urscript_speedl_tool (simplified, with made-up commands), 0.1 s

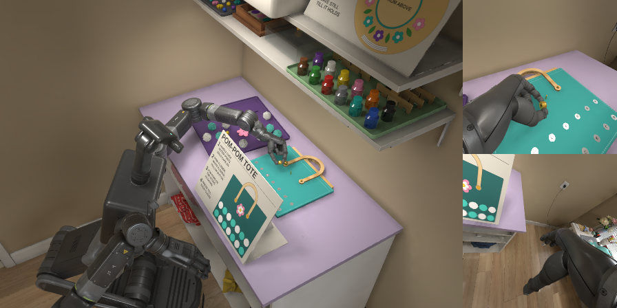R -156 1016 620, 0 100 0, 100 0 -6, 96, tips 15 -12 123, 21 106 124, 4 106 125, -13 107 122, -28 104 102. L 176 1188 1226, 15 76 -63, -97 1 -23, 5, tips 15 -32 124, 16 -60 125, 7 -44 68, -10 -41 60, -22 -40 54. Base. Camera 2060, -2 68 73, 100 3 0

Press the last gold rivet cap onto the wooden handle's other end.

right: speedl(in_tool([0.000, 0.000, 0.000, 0.00, 0.00, 0.00]), a=5)
right: rq_move(0)
right: set_thumb([0.000, 0.000, 0.000])
right: set_index([0.000, 0.000, 0.000])
right: set_middle([0.000, 0.000, 0.000])
right: set_ring([0.000, 0.000, 0.000])
right: set_little([0.000, 0.000, 0.000])
left: speedl(in_tool([-0.037, 0.016, 0.036, 0.03, 0.20, -0.05]), a=5)
left: rq_move(255)
left: set_thumb([-0.015, 0.002, 0.000])
left: set_index([0.000, 0.000, 0.000])
left: set_middle([0.001, -0.001, -0.013])
left: set_ring([-0.010, -0.009, -0.009])
left: set_little([0.000, 0.000, 0.000])
set_base([0.000, 0.000, 0.00])
